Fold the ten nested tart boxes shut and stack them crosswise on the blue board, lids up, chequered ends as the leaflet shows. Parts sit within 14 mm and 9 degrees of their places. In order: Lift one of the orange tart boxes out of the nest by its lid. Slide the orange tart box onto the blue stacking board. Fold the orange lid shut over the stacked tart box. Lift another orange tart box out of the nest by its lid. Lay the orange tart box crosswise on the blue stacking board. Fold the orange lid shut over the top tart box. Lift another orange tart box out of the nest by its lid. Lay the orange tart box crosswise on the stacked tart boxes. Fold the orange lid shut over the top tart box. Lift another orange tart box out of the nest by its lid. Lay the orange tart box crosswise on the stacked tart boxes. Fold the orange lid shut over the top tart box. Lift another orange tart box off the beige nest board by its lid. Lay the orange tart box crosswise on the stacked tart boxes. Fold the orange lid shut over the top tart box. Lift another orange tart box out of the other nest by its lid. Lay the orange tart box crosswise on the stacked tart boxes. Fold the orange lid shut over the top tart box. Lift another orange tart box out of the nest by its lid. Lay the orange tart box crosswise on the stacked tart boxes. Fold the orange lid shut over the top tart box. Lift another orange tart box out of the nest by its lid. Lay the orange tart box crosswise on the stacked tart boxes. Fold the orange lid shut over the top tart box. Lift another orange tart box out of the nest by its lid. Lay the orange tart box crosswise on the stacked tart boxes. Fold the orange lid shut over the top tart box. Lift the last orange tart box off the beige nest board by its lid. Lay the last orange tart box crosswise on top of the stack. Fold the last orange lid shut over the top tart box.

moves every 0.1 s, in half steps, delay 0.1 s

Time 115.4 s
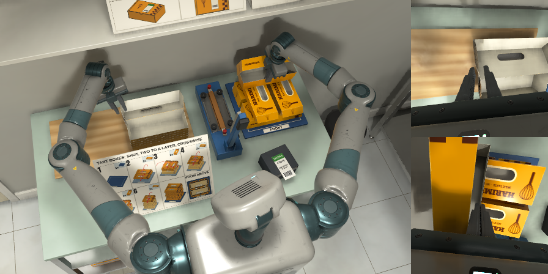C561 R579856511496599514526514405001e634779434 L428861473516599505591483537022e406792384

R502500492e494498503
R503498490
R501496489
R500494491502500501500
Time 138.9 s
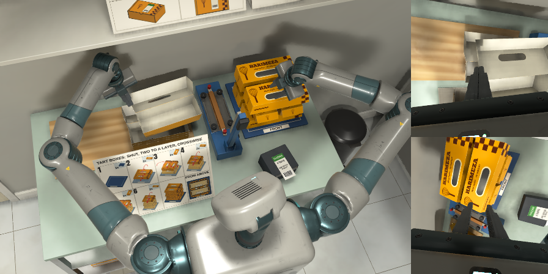C561 R574820471484594531543535417034e661762416 L443838467516598511584481551000e400782380

R407402433486466492500 L598416450505468496500
R404404434487466490500 L595412450503468495500
R396412436487464490500 L593410454501468494500
R389422440487464490500 L592406456498468495500
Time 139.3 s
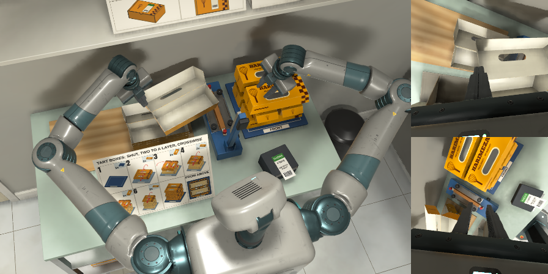C561 R559805461484596521559527424034e649752424 L458825459515597517573478565000e400776380

R380440444488464489500 L591404457496468495500
R375456452490464490500e369452548 L590404459493468496500
R388474462492470491500e381466540 L589408456489468499500
R412488473493476492500 L587414455487470499500
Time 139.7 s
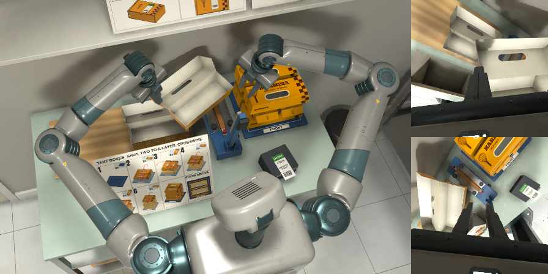C561 R540795453487598512575518436034e629744431 L473810453513598518559478577000e406768385

R445494483 L575428457488474500500e552442534
R474498490 L560446463491480500500
R491498495 L538466473
hold
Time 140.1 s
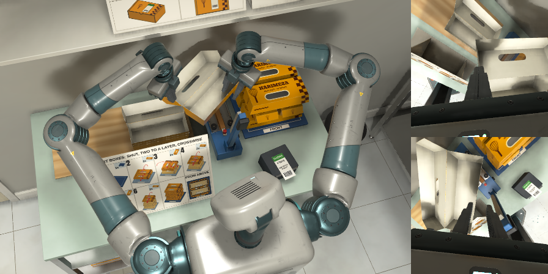C561 R531795450489599508581514442034e621743433 L484799446511599513548483586000e413759390

L507492492498498499500
hold
hold
hold
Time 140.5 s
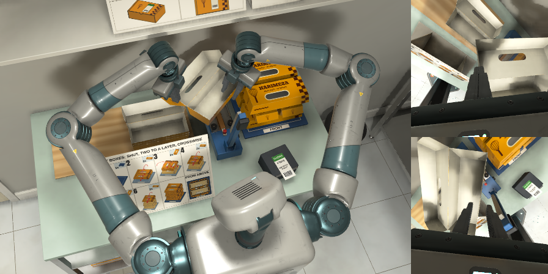C561 R531795450489599509581514442034e621743433 L486798445511599512546484587000e413759390

R499512497498500499500
R498528499
R495544502499500497500 L501498498
R492552502499500497500
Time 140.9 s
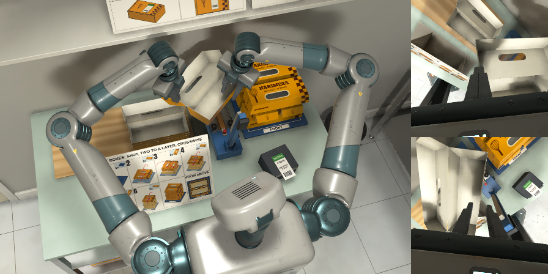C561 R531797450489599508581513442034e621745434 L486797445511599512546484587000e413759390

R493550501
R496542500
R498526499
hold
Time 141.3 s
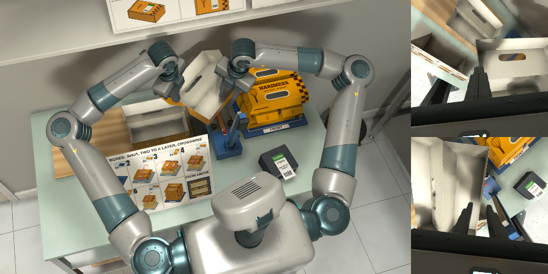C561 R530805451491599507581512442034e620749435 L486798446511599512546484587000e413759390

hold
hold
R499498497500500500466
hold
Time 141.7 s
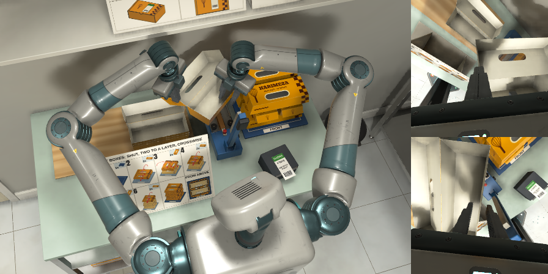C561 R530806451490599508581512442031e620749436 L486798446511599512546484587000e413759390

hold
hold
L502498497500500500522
hold
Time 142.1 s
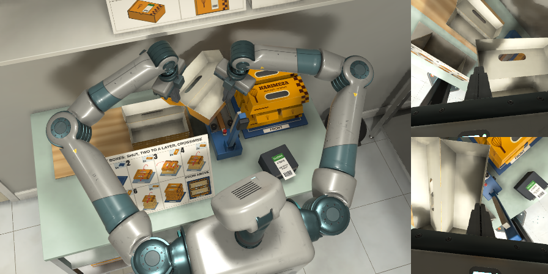C561 R530806451490599507581512443001e620749436 L486798446511599512546484587000e413759390

hold
hold
L498496495
L490486485
L479476472503500499500
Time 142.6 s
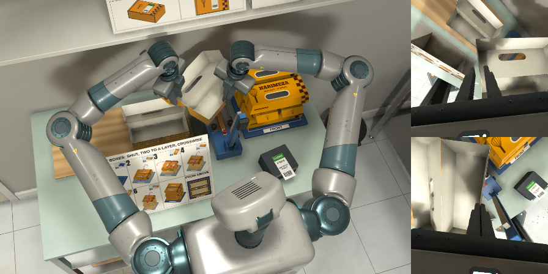C561 R530806451490599507581512442001e620749436 L486798445511599512546484587022e413758390

L467490456510502494500
L462514449520502489500
L469540457529504482500
R499498497500500500500 L483554477535504479500
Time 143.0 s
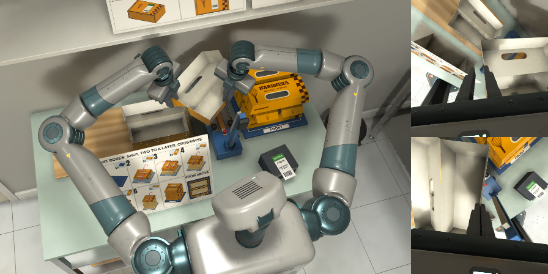C561 R530806451490599507581512443001e620749436 L481797440514597519546477586022e403762382

R499498497 L497560494539506476500
L505562503540506474500
L509560505543506474500
L509558505543506474500
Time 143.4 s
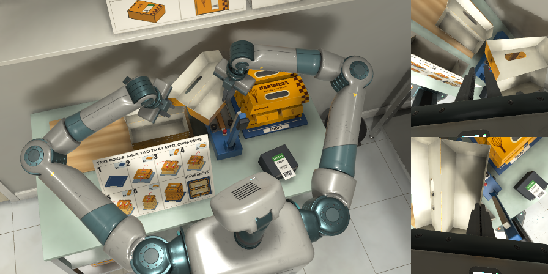C561 R530806451490599507581512443001e620749436 L480807439527588538544453577022e391777371

L508558502543506474500
L509556505543506474500
L518558513543506474500
L534554526542506475500
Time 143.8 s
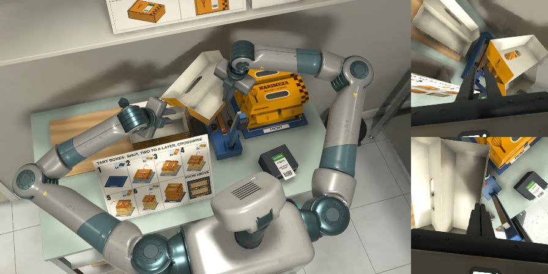C561 R529806451490599507581512443001e620749436 L481817440541572556538431561022e384793357

L556538550530506483500e521580500
L567514572519504490500e543548550
L539472582e535502559
L497434574504500498500e514464540
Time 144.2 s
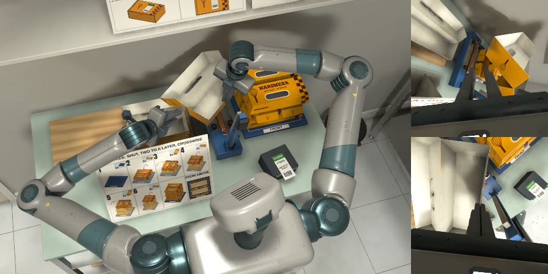C561 R529806451491599507581512443001e620749436 L489823449549558566532418548022e389802360

L470396552e498434524
L471372527
L497364501
L528368479
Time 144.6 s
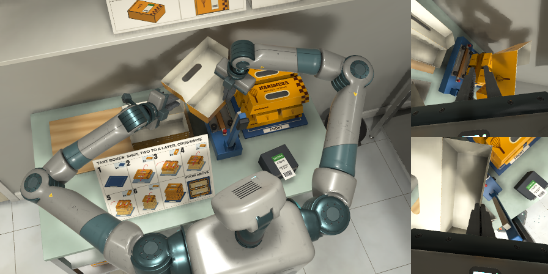C561 R530806452490599508579513440001e620749435 L486808457549557566531418547022e388792363

L560390458
L582416445
L581450442e536462550
L566474448e529472537
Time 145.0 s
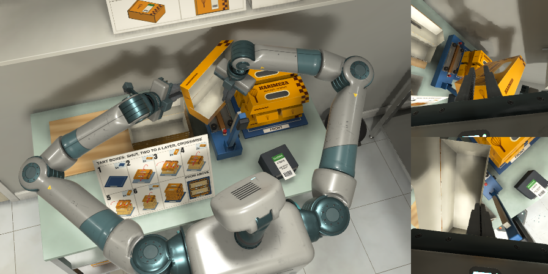C561 R530806451490599507580512442001e620749436 L495791451549557566531418547022e393783371

L541490464e519484523
Le509496512
hold
hold
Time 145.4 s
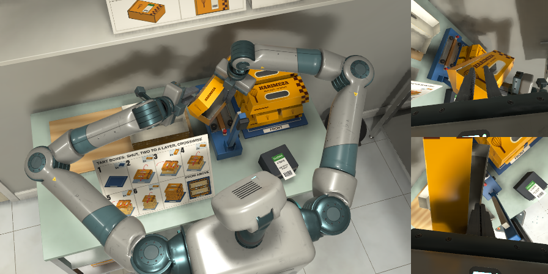C561 R530806451490599507582512443001e620750436 L501789446548557567532418547022e395781374

hold
hold
R498496499 L489490482
R501498503 L469482469
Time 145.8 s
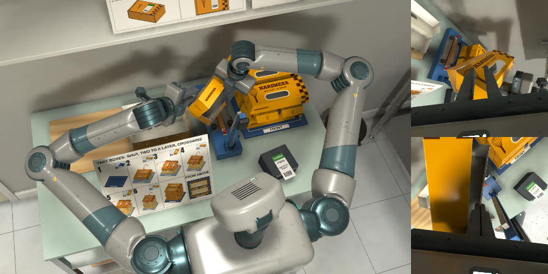C561 R530806451490599507582512444001e620750435 L501789446548557567532418547022e394781374

R510504519503500499500 L440470452
R524514539503492499500 L415468443498502499500
R543526561502480501500 L404496462493506505500
R559538582503470502500 L407534489485512510500
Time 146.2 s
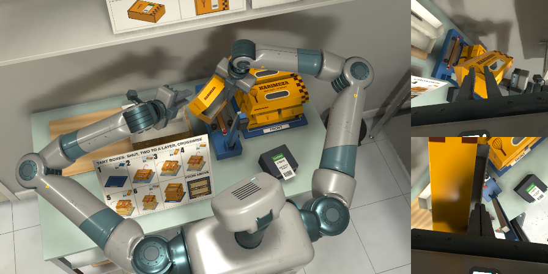C561 R532808455490599508583512446001e622752435 L492785439549557566532418547022e386779362

R574548593503462502500 L415572521480518514500
R585554597503458502500 L421594538477522517500
R593558592503456502500 L424604544477522519500
R597560585505456503500 L424606544477522521500
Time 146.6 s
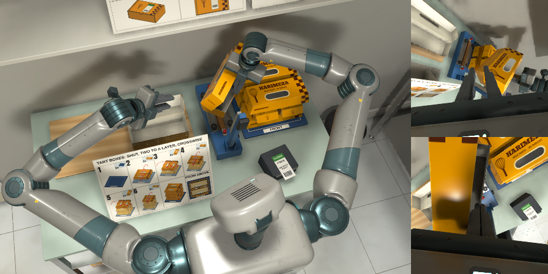C561 R543815470488599506592514465001e631760434 L478796442550567555542426552022e382783356

R599558577506454501500 L424606544478522522500e512520519
R603556574504454500500 L424604544478522522500e518516529
R604550575503452499500 L422604545480522523500
R604544580500452500500 L421606547482522524500
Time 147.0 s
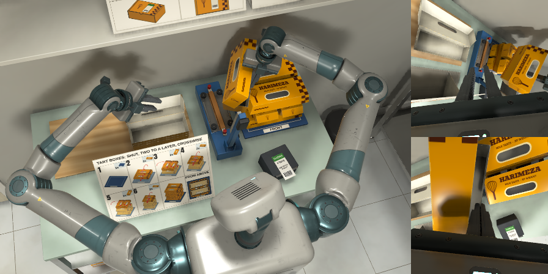C561 R559825483485599504598515490001e639767431 L465813450548579539557438554022e384786359

R601534585498452499500 L421606547482522524500
R597526585497454498500 L421606547482522527500
R582518574498462496500 L421604547482522527500
R561510558499470497500 L421602547484522528500
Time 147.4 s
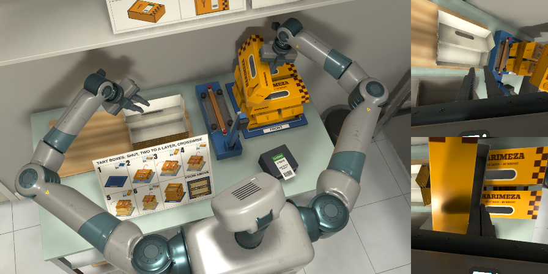C561 R575831497485599498598515515001e638771432 L452831458541588525571452552022e390789367

R538504535499480497500 L418602548484522528500
R519498515 L416602547486522529500
L418600548488522530500e569508573
L422596545489520528500e572508571
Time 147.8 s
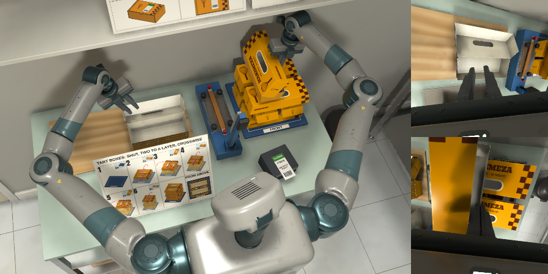C561 R581832503486599496596514526001e636771433 L439848466530595511583468545022e398791377

L432580539491518527500e569504565
L447562529494514522500
L465536517
L482516508
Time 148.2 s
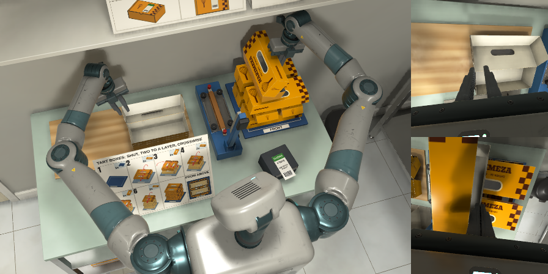C561 R581832504487599496596514526001e636771433 L429861472519598503591481538022e407792385

hold
L497500498501500503500
L499498497
hold
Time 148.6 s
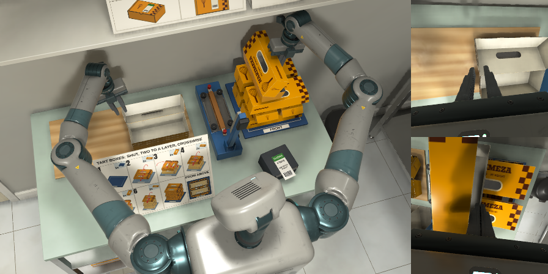C561 R581832503487599496596514526001e636771433 L427862473517599503591483537022e407792385

R497506498 L503506499
R494518499501500503500 L504522500
R491532500 L506534501
R489542499 L507538499
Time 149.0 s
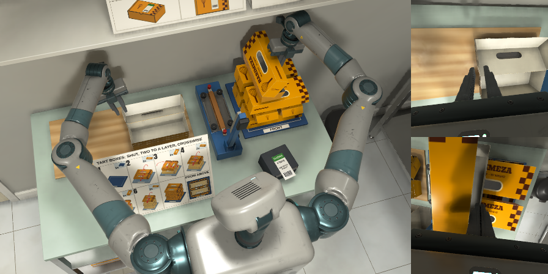C561 R581834504486599496596514526001e635772433 L427864473516599503591484537022e408794386

R491542500502498501500 L505530498
R494536499
R497524498
hold
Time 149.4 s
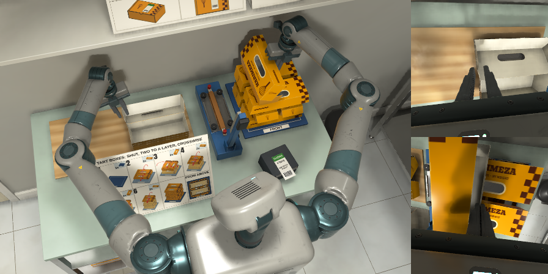C561 R579841504486599497595515527001e635776433 L428869474516599503591484537022e409796386

R502502497500500500513 L499498497500500500478
R506500497
R507500499
R507498499
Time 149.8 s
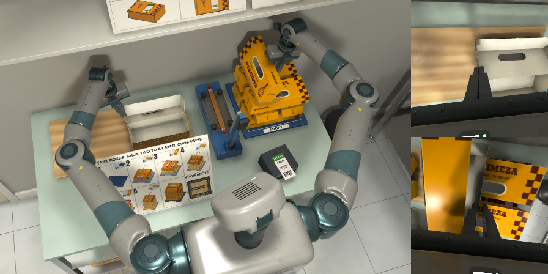C561 R580842504486599496595515527014e635776433 L428869474516599503591484537000e410796386

R504494498502500504500
R504488498507498511500e518498492 L500498496501500498500e508502507
R502482497511498520500 L500496496502500497500e503500502
R504476498517496530500 L500492496
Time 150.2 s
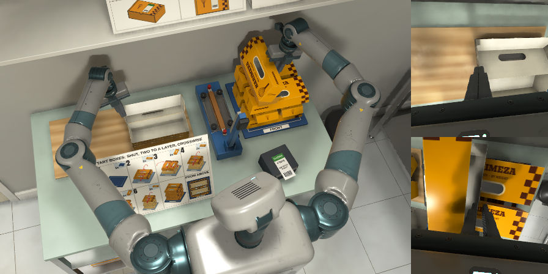C561 R581841504483598498595517528014e639776432 L428869474517599503591484537000e409796386

R505470498520494537500 L499490497503500495500
R506464501523494541500 L501486498
R509454508524492543500 L501488498501500494500
R513446514524492543500
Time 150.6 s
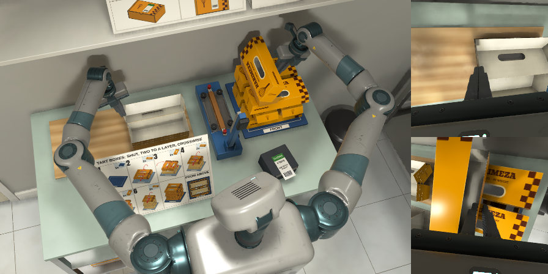C561 R581837505464593508589532533014e651779424 L428868474518598504591481537000e408795385

R516430521522492542500
R518416522521494540500 L500496496
R512396516516496532500
R499380506
